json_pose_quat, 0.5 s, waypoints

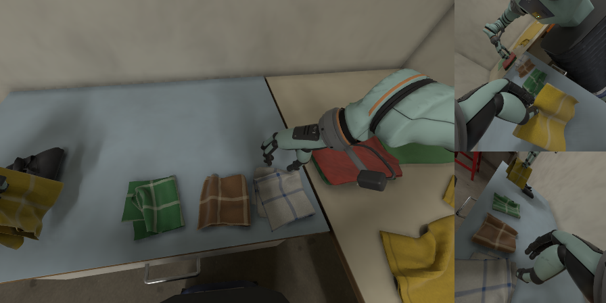R 415 -140 244, 1 1 -100, 48 88 2, 29, tips 12 19 104, 18 61 105, 3 60 106. L 373 361 272, 0 -1 -100, -6 100 -1, 0, tips 14 -38 102, 18 -49 105, 4 -47 104. Base. Head -5 38. Camera 226 -7 567, 57 -7 -82, -8 -100 3
{"right": {"position": [0.415, -0.140, 0.244], "rotation": [0.003, 0.247, 0.969, 0.008], "gripper": 0.029, "thumb": [0.012, 0.019, 0.104], "index": [0.018, 0.061, 0.105], "middle": [0.003, 0.060, 0.106]}, "left": {"position": [0.373, 0.361, 0.272], "rotation": [0.000, 0.029, -1.000, 0.003], "gripper": 0.000, "thumb": [0.014, -0.038, 0.102], "index": [0.018, -0.049, 0.105], "middle": [0.004, -0.047, 0.104]}, "base": [0.000, 0.000, 0.000], "head": [-0.087, 0.665]}

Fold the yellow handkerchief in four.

{"right": {"position": [0.414, -0.140, 0.244], "thumb": [0.012, 0.019, 0.105], "index": [0.018, 0.060, 0.105], "middle": [0.004, 0.060, 0.106]}, "left": {"position": [0.365, 0.381, 0.265], "rotation": [0.001, 0.029, -1.000, 0.001], "thumb": [0.017, -0.061, 0.088], "index": [0.016, -0.028, 0.095], "middle": [0.004, -0.039, 0.100]}}
